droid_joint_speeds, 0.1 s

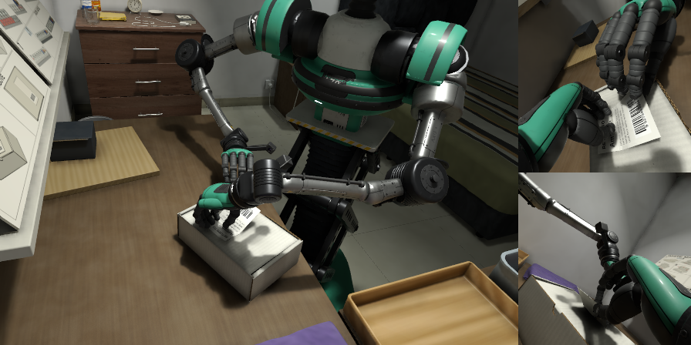R joints 29 64 -76 124 -95 -39 136, 403 -53 894, 68 54 -50, 38 32 87, 32, tips 12 21 125, 21 68 126, 4 68 125, -13 69 122, -27 71 109. L joints 55 15 -54 77 78 -73 -46, 481 -60 850, -8 -7 -99, 1 100 -7, 14, tips 17 -33 124, 21 -62 125, 4 -62 125, -13 -63 122, -28 -65 109. Torso joints 262. Base. Camera 976 293 1402, -73 -40 -56, -54 83 11

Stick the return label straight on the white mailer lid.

[-0.03, 0.07, 0.05, 0.17, 0.42, 0.16, -0.37, 0.69, 0.012, 0.004, 0.005, 0.000, 0.000, 0.000, 0.000, 0.000, 0.000, 0.000, 0.000, 0.000, 0.000, 0.000, 0.000, 0.01, -0.01, 0.00, -0.03, 0.01, 0.00, -0.02, 0.82, -0.007, 0.010, 0.000, 0.000, 0.000, 0.000, 0.000, 0.000, 0.000, 0.000, 0.000, 0.000, 0.000, 0.000, 0.000, 0.000, 0.000, 0.000, 0.00]
